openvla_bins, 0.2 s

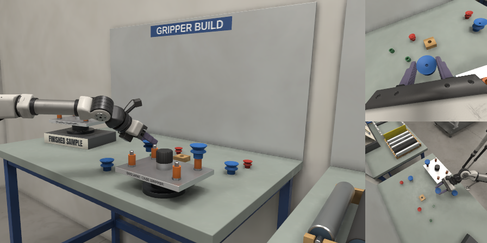R -122 69 1041, 58 49 65, 70 12 -71, 48. Base. Camera 335, 2 -99 -16

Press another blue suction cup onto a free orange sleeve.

134 114 108 128 128 128 90 128 128 128
